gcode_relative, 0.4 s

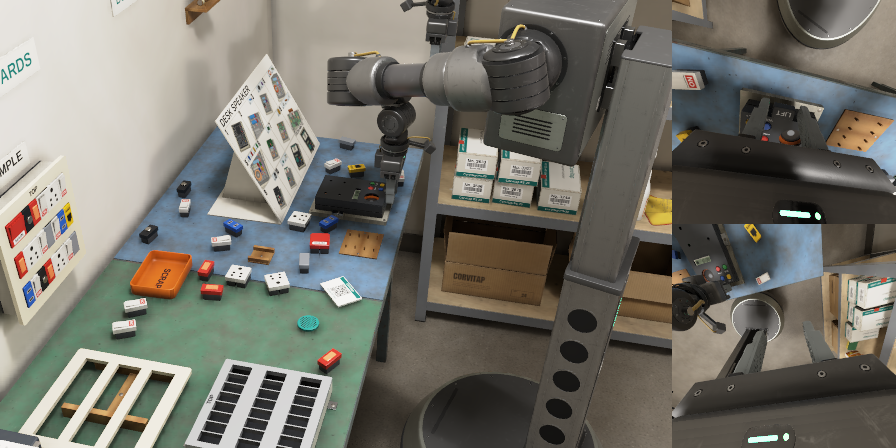R 400 -255 325, 0 0 -100, 27 -96 0, 52. L 406 -48 52, 0 0 -100, -27 96 0, 40. Base. Camera -215 1427 1045, 38 -73 -56, -88 -47 2

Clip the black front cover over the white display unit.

T2 G91 G1 X35.5 Y9.4 Z25.3
